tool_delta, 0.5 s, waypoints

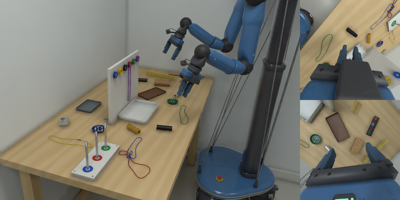R 147 514 1806, -41 91 -6, -48 -16 86, 94. L 183 560 1280, -35 93 -10, -87 -36 -32, 22. Base. Camera 756, 2 42 91, 100 -4 0

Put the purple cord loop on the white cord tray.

R500499500500500500500 L441539501493499565500 B500500500
